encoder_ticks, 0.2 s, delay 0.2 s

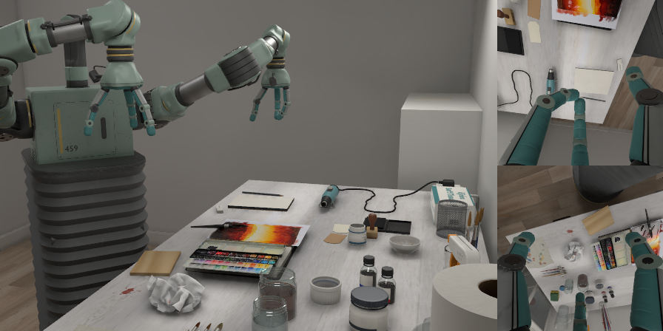R joints 120 7 -88 80 -105 125 122, 452 27 373, 0 0 -100, 0 100 0, 142, tips 0 -82 147, 71 41 147, -71 41 147. L joints 112 22 61 106 20 127 84, 170 589 334, 0 2 -100, -10 -100 -2, 52, tips 0 82 147, 8 -5 147, -8 -5 147. Torso joints 287. Camera 1709 -286 552, -87 44 -21, 45 89 -1
3414,2128,1051,2955,848,3474,3435,142,0,-82,147,71,41,147,-71,41,147,3328,2293,2744,3256,2274,3491,3002,52,0,82,147,8,-5,147,-8,-5,147,287

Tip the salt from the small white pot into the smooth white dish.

3414,2128,1051,2955,848,3474,3436,142,0,-82,147,71,41,147,-71,41,147,3287,2192,2791,3302,2410,3364,2764,52,0,82,147,8,-5,147,-8,-5,147,287
